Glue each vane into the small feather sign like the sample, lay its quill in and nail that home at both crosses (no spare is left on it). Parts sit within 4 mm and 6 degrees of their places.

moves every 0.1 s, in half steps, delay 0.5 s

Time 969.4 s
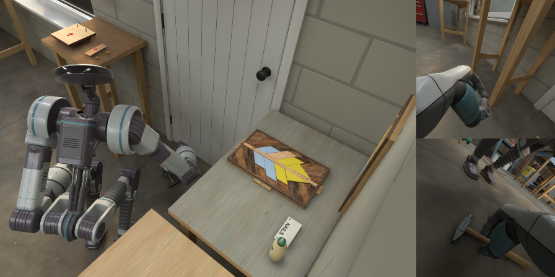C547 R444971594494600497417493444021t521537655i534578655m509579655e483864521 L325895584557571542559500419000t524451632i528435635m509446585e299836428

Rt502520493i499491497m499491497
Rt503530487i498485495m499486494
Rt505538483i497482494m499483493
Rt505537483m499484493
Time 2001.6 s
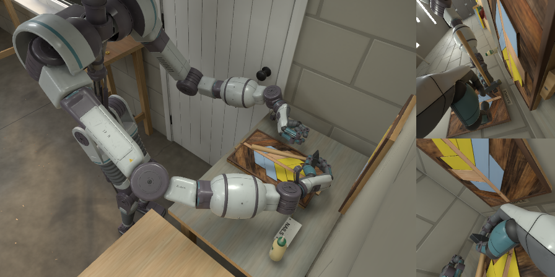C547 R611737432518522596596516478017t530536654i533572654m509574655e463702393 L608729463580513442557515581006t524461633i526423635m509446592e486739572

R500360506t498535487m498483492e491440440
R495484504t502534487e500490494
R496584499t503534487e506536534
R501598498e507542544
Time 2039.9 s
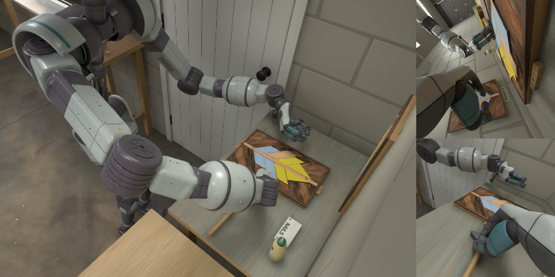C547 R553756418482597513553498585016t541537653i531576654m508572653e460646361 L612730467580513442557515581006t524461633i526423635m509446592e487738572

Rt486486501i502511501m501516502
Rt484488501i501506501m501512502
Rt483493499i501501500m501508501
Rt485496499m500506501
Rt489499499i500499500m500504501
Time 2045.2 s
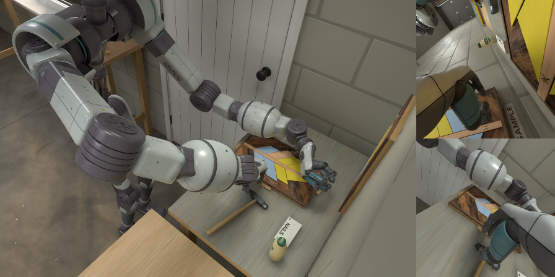C547 R551745419507600499561496579042t521527653i533589654m509590655e454624356 L617729411578514438560515579006t524461633i526423635m509446592e503729532

L435498582499486498500
L437500581498486499500e421530571
L444500573498486499500e420528553
L454504562500488500500e428522538
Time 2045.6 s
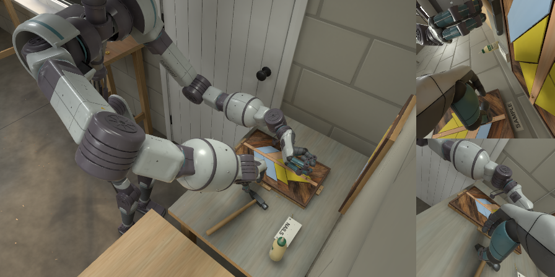C547 R551745419507600499561496579042t521527653i533589654m509590655e454624356 L604729429584514447551515585006t524461633i526423635m509446592e492737557

L472510540e453514524
L487518519e475506516
L497516505500498500500e492502507
Le498500501
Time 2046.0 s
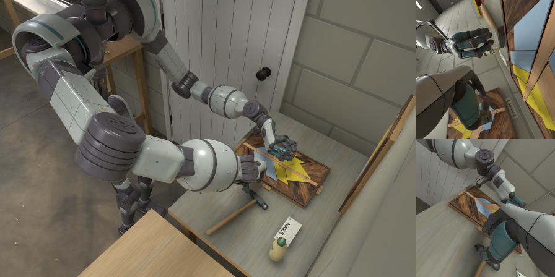C547 R551745419507600499561496579042t521527653i533589654m509590655e454624356 L590729446589513456542515590006t524461633i526423635m509446592e477743572

hold
hold
hold
hold
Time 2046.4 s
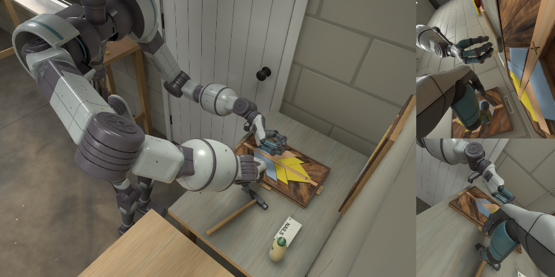C547 R551745419507600499561496579042t521527653i533589654m509590655e454623356 L586731452590513459539515591006t524461633i526423635m509446592e470745576

hold
Re489518491
Re481532485
Re478536483
Re478536483
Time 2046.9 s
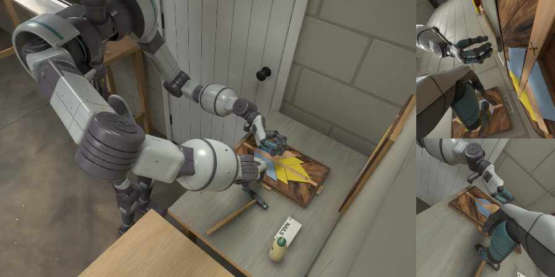C547 R551745419507600499561496579042t521527653i533589654m509590655e454624356 L586731452590513459539515591006t524461633i526423635m509446592e470745576

Re478542483
Re476544484
Re475544487
Re476548488
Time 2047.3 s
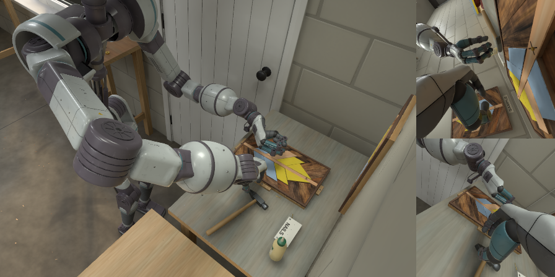C547 R551745419507600499561497579042t521527653i533589654m509590655e451629354 L586731452590513459539515591006t524461633i526423635m509446592e470745576

Re476552488
Re476554490
Re475554493
Re476554497
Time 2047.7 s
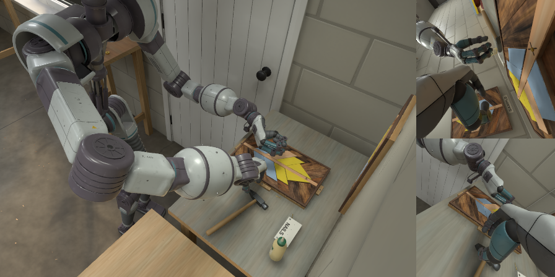C547 R551745419507600499561497579042t521527653i533589654m509590655e446638351 L586731452590513459539515591006t524461633i526423635m509446592e470745576

Re477556499
Re477558501
Re478558502
Re480558504
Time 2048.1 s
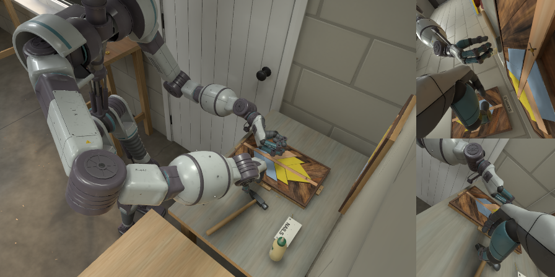C547 R551745419507600499561497579042t521527653i533589654m509590655e441649349 L586731452590513459539515591006t524461633i526423635m509446592e470745576

Re481558506
Re482558510
R501498502e483558511
Re484558515
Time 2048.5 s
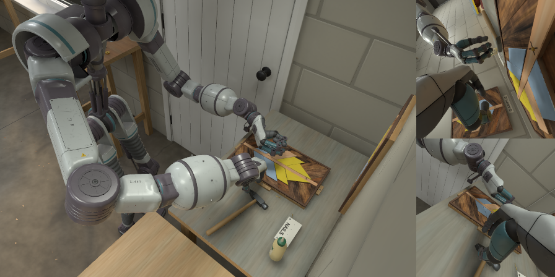C547 R551745419507600499561496579042t521527653i533589654m509590655e436661349 L586731452590513459539515591006t524461633i526423635m509446592e470745576

Re484560517
Re485558521
Re486560523
Re488558524
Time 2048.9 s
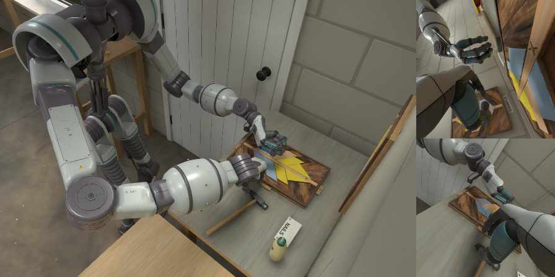C547 R551744419507600499561496579042t521527653i533589654m509590655e433673350 L586731452590513459539515591006t524461633i526423635m509446592e470745576

Re490558528
Re491558532
Re492558536
Re494560537
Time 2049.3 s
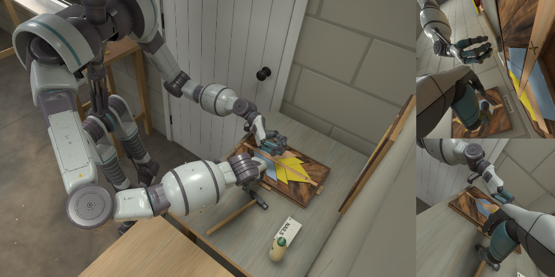C547 R551745419507600499561496579042t521527653i533589654m509590655e429686355 L586731452590513459539515591006t524461633i526423635m509446592e470745576

Re495558541
Re497558545
R502498501499498498500e500554548
Re501554552
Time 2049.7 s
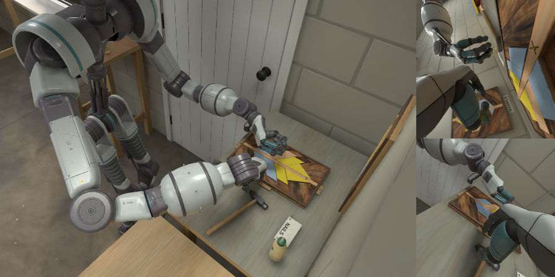C547 R551745419507600499561496579042t521527653i533589654m509590655e427699361 L586731452590513459539515591006t524461633i526423635m509446592e470745576

Re504552555
Re506550557
R501500502e509550560
Re511548564
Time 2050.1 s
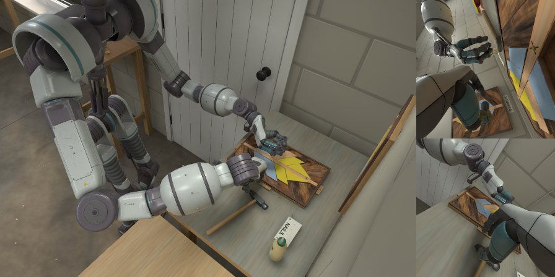C547 R551745419508600500561496579042t521527653i533589654m509590655e426711371 L586731452590513459539515591006t524461633i526423635m509446592e470745576

R502498499498502501500e512540561 L502496501
R505502494496510499500e502528543 L515482508499502498500
R510508491495518497500 L530472518500504500500
R512514486494526495500 L558480533500508500500e561464536
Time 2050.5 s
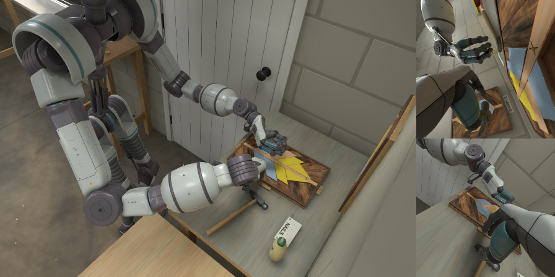C547 R551745419508600500561495579042t521527653i533589654m509590655e427722383 L586732452590514459539515591006t524461633i526423635m509446592e470745576

R514514483494530493500 L581498547500512500500e567460536
R513514488494526495500 L592504556500512500500e557466516
R510508491496520495500 L587504553500512500500e544478493
R505502494497510497500 L566506539500508500500e531488485
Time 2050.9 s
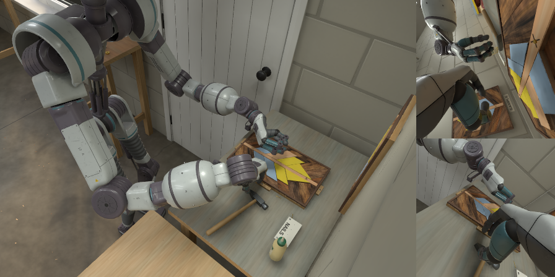C547 R552746418509600498566496575042t521527653i533589654m509590655e427729392 L589728454590513458540515590006t524461633i526423635m509446592e474743578

L540518522501506502500e517496487
L517512509500502500500e506500492
hold
R500500500
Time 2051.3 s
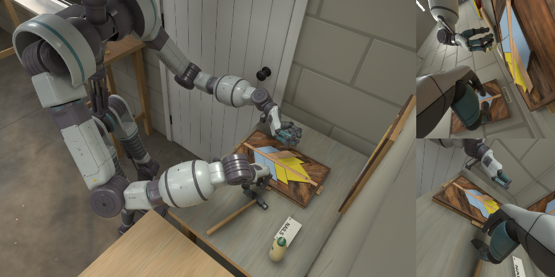C547 R555748415511599493579496561042t521527653i533589654m509590655e424731395 L607728464586512450548515587006t524461633i526423635m509446592e486736581

hold
hold
hold
R499516498500502500500
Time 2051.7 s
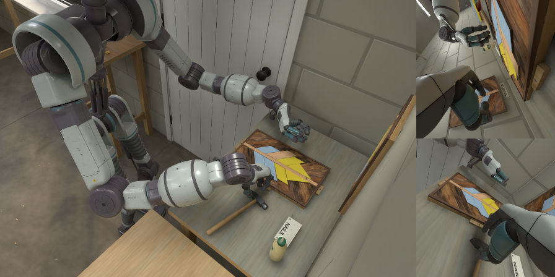C547 R555748414511599492580496560042t521527653i533589654m509590655e424732395 L612730467585512448550515585006t524461633i526423635m509446592e488736579

R499530496
R499530498500502500500
R499520498
R500518500
R500518500
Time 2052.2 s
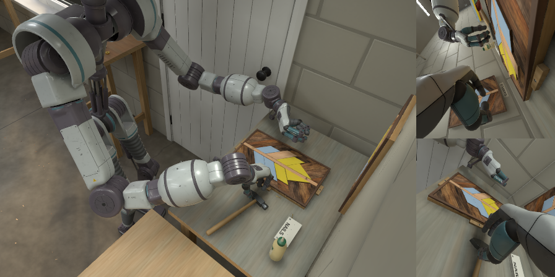C547 R555749414511599492580496560042t521527653i533589654m509590655e424732395 L612730468585513448550515585006t524461633i526423635m509446592e488736579

R500510500
hold
Rt500501500i500499500m500498500
Rt500504500i500495500m500494500
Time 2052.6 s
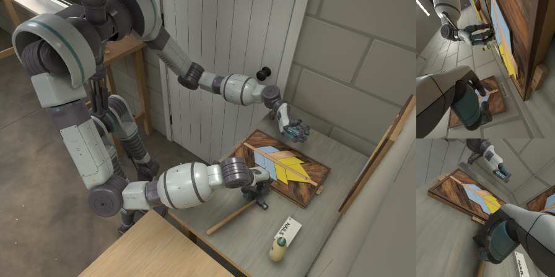C547 R554755414511599492580496559042t521527653i533589654m509590655e422733396 L612730468585513448550515585006t524461633i526423635m509446592e488736580

R500502500t500508500i500492500m500491500
Rt500511500i500490500m500489500
Rt501511500i500489500m500489500
Rt501511500i500489500m500494500
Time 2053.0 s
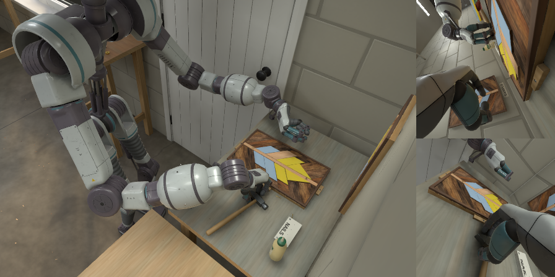C547 R555756414511599492580496559042t521527653i533589654m509589655e422734397 L612730468585513448550515585006t524461633i526423635m509446592e488736580

Rt501509500i500495500m500500499
Rt501501500i500499500m500497499
Rt502514495i499494497m499490496
Rt503525490i498487495m499483494
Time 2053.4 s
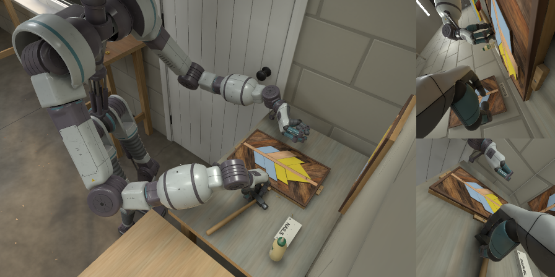C547 R554756414511599491580496559021t521536653i533578655m509578655e422734397 L612730468585513448550515585006t524461633i526423635m509446592e488736580

Rt504533487i497484494m499482492
Rt504535486i497484494m499482492
Rt504536485m498482491
hold
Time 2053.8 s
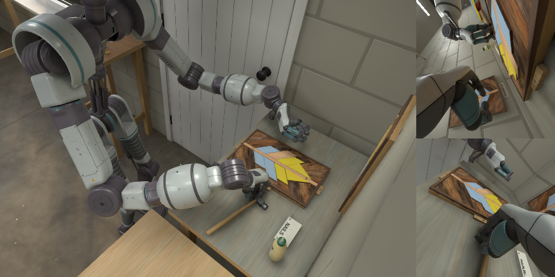C547 R554756414511599491580496559016t521538654i534574655m509576655e422734397 L612730468585513448550515585006t524461633i526423635m509446592e488736580

hold
R500482500t504534486
R500460500
R502438499
R500428500t503533487i498485494m499484493
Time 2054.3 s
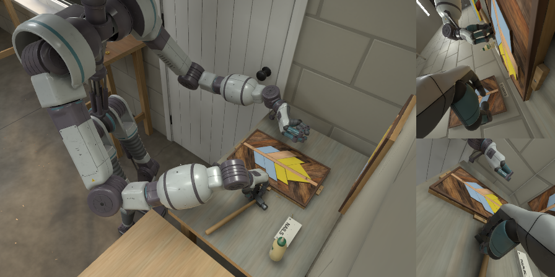C547 R554756414511599492580496559014t521540653i533573654m509575655e422734397 L612730468585513448550515585006t524461633i526423635m509446592e488736580

R500416500
R500412500
R501426502t502532488i498486495m499485494 L500502500
R500448500
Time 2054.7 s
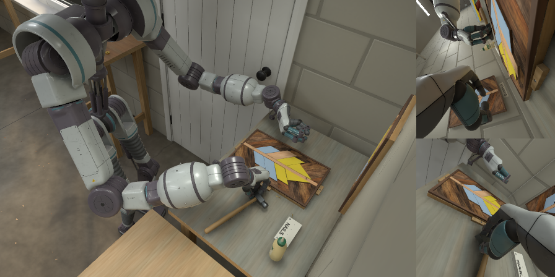C547 R555749414512599492580495559014t522539653i533573654m509574654e423732395 L612730467585513448550515585006t524461633i526423635m509446592e488736580

R500472500t502531488
Rt502531488i497487495m499486493
hold
Rt501530489m499487494
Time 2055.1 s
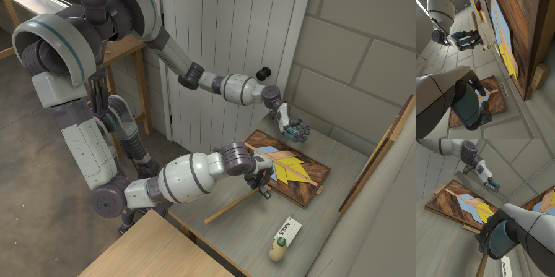C547 R555732414512599492580495559014t522539653i534573654m509574654e429728392 L612730467585513448550515585006t524461633i526423635m509446592e488736579

hold
R501498502
R502496508501496502500e504492493
R506490515504492501500e506486486
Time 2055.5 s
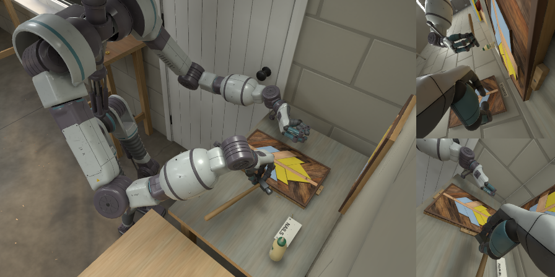C547 R555729414512599492580495559014t522538653i533573654m509574654e430727391 L612730467585513448550515585006t524461633i526423635m509446592e488736579

R511486522506490498500e509482481
R511484530510488497500e510480476
R512480534512486498500e510474472
R513472538516484497500e513466467
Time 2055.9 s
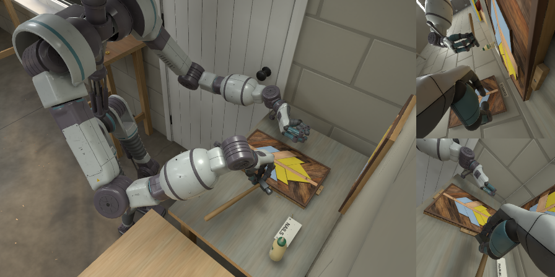C547 R555729414511599493580495560014t522538653i533572654m509574654e430726391 L612730467585513448550515585006t524461633i526423635m509446592e488736579

R512468540520482496500e513462465
R511468543522482498500e511460461
R510464541524484497500t501531488i499488496e510454457
R509458539529486498500e507450454
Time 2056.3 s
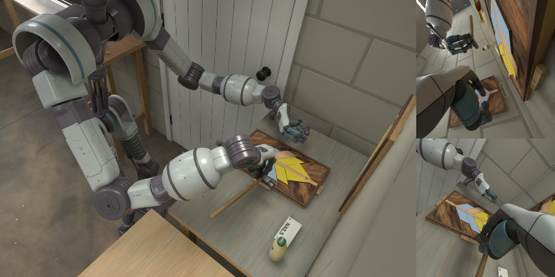C547 R557726421513599501574490566014t522538654i533572654m509574654e433722386 L612730467585513449550515585006t524461633i526423635m509446592e488736580

R509456531531490499500e505448453
R509454524533494499500e500448452
R509450516533498499500e494446452
R511446503535504498500e490444451
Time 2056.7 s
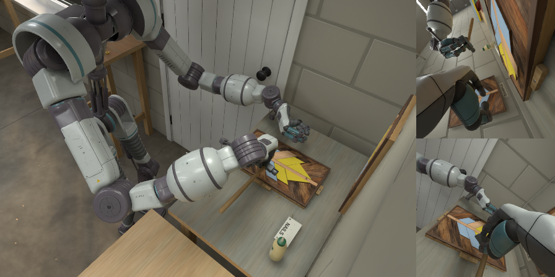C547 R560719431515597518565477573014t522538653i533572654m510574654e435713378 L612730467585513449550515585006t524461633i526423635m509446592e488736579

R514448492535508498500e484446453
R515454481532512497500e481450458
R519454473530514495500t500530489i498489496e480452460
R521458465526516496500m498488495e481456464
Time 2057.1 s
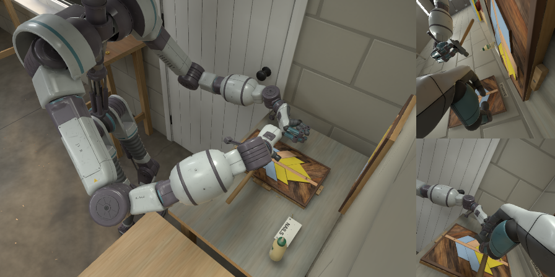C547 R562709437514590540561460569014t522538653i534572654m510574654e436702369 L612730467585513448550515585006t524461633i526423635m509446592e488736579

R522466460524518497500e481464470
R521470458520518496500t501530488e480470475
R519472459517516495500e482474480
R515480460513514496500e485480484
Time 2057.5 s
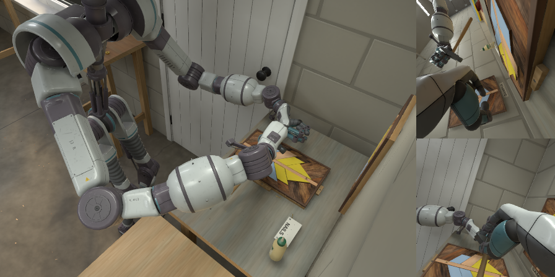C547 R565698435520578559564444552014t521538653i534572654m510574654e433691359 L612730467585513448550515585006t524461633i526423635m509446592e488736579

R513482465512514497500t503532488i497488496m500486494e486486488
R510490472508512498500t503534487m500485494e489490491
R507492481506508498500i497488495e494494493
R503494491e497496497
